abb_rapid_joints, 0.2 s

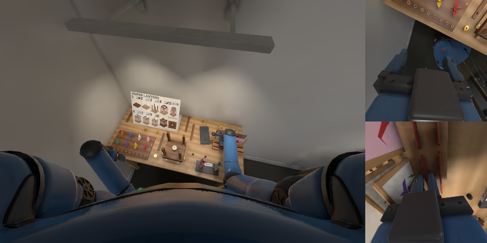R joints 13 7 71 0 -70 90, 481 -309 36, 14 -3 -99, -97 22 -14, 15. L joints 40 -13 131 0 -112 -40, 293 396 254, 9 8 -99, 0 -100 -8, 94. Torso joints 839. Base. Camera 100 0 965, 54 0 -84, 0 -100 0
T_ROB_R: MoveAbsJ [12.9,6.5,71.2,-0.2,-69.7,90.1], vmax, fine, tool0;
T_ROB_R: g_MoveTo 15.3;
T_ROB_L: MoveAbsJ [40.2,-12.7,131.5,-0.2,-112.1,-40.4], vmax, fine, tool0;
T_ROB_L: g_MoveTo 94.0;
Set_torso [839.5];
Set_base [0.0,0.0,0.0];

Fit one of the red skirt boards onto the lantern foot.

T_ROB_R: g_MoveTo 0.3;
Set_base [0.0,-0.1,0.0];
